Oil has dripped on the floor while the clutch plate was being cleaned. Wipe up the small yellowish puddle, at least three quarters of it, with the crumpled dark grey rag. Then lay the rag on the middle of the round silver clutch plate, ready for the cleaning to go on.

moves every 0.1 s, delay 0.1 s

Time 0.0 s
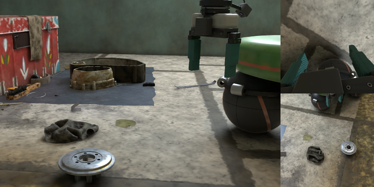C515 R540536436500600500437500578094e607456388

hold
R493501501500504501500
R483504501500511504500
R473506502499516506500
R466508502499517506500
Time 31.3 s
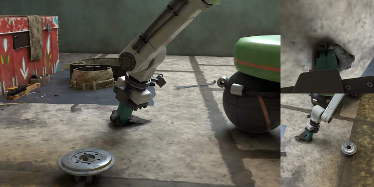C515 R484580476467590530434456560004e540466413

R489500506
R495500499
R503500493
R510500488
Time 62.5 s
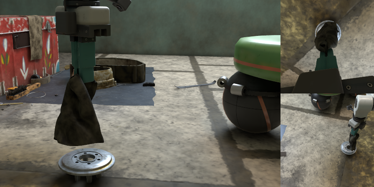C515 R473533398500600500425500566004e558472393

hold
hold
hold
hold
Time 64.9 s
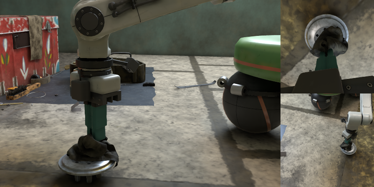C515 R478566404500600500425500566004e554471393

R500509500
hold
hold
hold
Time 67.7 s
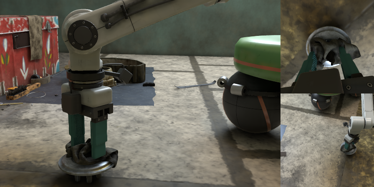C515 R474569399500600500425500566052e548470393

R500476500500500500540
R500467500500500500540
R499461500500500500540
R500458500500500500540
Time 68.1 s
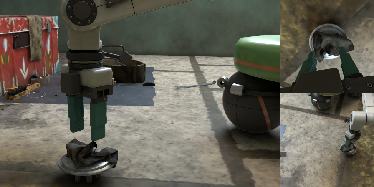C515 R474558399500600500425499566055e553471393

R500461500500500500534
R500468500
R500478500
R500490500
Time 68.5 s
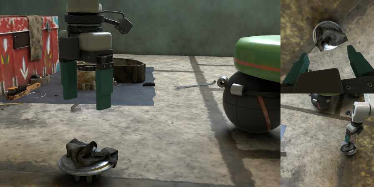C515 R474543399499600500425499566091e557472393

hold
R500500500
hold
hold
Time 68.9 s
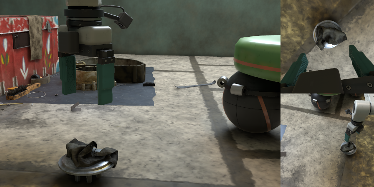C515 R474542399500600500425499566094e558472393

hold
hold
hold
hold
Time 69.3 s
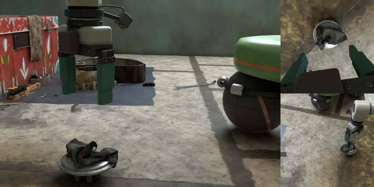C515 R474542399500600500425499566094e558472393

hold
hold
hold
hold
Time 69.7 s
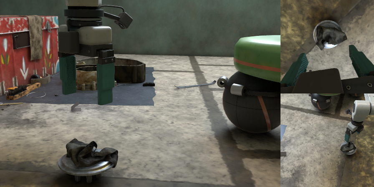C515 R474542399500600500425499566094e558472393

hold
hold
hold
hold
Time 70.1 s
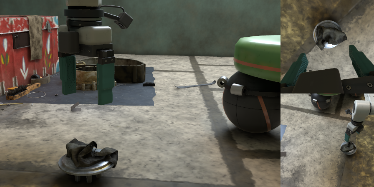C515 R474542399500600500425499566094e558472393

hold
hold
hold
hold
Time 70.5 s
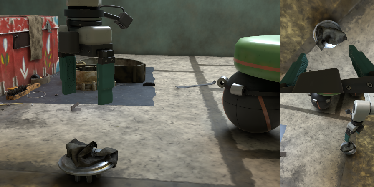C515 R474542399500600500425499566094e558472393

done
